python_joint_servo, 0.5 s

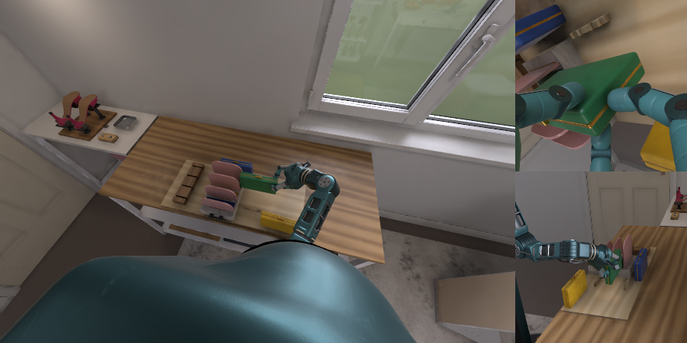R joints 5 15 90 62 -78 145, 495 146 901, -10 60 -80, -73 -58 -35, 25, tips 0 -24 151, 13 8 148, -20 11 151. Torso joints 705. Base. Camera 94 32 1593, 50 26 -83, 45 -89 0
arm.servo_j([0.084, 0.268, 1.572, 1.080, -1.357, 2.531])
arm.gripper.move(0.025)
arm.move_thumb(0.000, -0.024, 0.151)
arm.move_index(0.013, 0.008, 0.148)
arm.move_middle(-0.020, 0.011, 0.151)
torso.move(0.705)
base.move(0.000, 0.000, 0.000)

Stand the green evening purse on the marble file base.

arm.servo_j([-0.113, 0.214, 1.642, 1.001, -1.198, 2.647])
arm.gripper.move(0.010)
arm.move_thumb(0.000, -0.009, 0.144)
arm.move_index(0.006, 0.001, 0.144)
arm.move_middle(-0.003, -0.005, 0.140)
